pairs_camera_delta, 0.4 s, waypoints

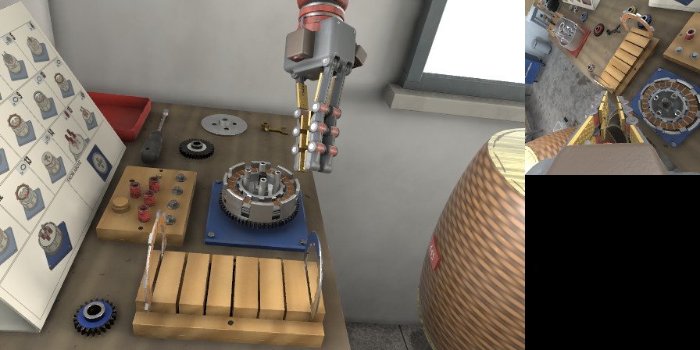R 65 -24 554, -9 99 -7, -66 0 75, 18. Base. Camera 1256, 12 -83 -55

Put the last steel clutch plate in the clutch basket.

position x=+6 y=+34 z=-53 rotation rx=+22.8 ry=-27.9 rz=-6.2 | base forward=+0 left=+0 turn_left=+0.0
